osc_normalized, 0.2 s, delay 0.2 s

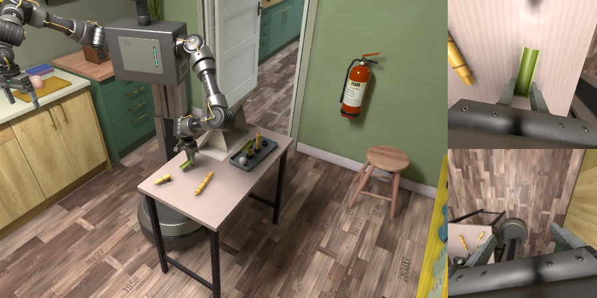R 578 -307 516, 0 0 -100, 0 -100 0, 110. L 214 246 50, -6 4 -100, -56 -83 0, 29. Base. Camera 1464 804 1134, -77 -23 -60, -28 96 -1

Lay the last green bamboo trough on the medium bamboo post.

[0.000, 0.000, 0.000, 0.000, 0.000, 0.000, -1.00, 0.012, 0.267, 0.096, -0.006, -0.016, 0.037, 1.00, 0.000, 0.000, 0.000]
